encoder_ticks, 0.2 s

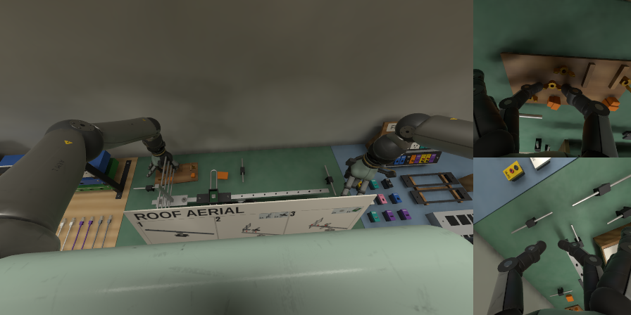R joints 93 79 -122 106 -61 -8 -43, 389 -475 184, 0 0 -100, -92 39 0, 18, tips 0 -19 145, 23 102 129, 0 17 147, -23 101 131. L joints 72 21 -130 45 -50 21 -142, 560 313 29, -14 0 -99, 5 -100 0, 28, tips 0 24 145, 23 -102 130, 0 -22 147, -23 -101 131. Torso joints 933. Base. Camera 124 -6 844, 52 -3 -85, -7 -100 0
3101,2951,655,3253,1355,1962,1561,18,0,-19,145,23,102,129,0,17,147,-23,101,131,2862,2291,571,2565,1484,2287,434,28,0,24,145,23,-102,130,0,-22,147,-23,-101,131,933,0,0,2048

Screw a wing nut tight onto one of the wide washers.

3101,2952,655,3254,1355,1962,1561,19,0,-18,145,23,102,130,0,17,147,-23,103,128,2875,2303,576,2592,1477,2276,438,12,0,13,142,23,-95,135,0,-6,141,-23,-93,137,933,0,0,2048
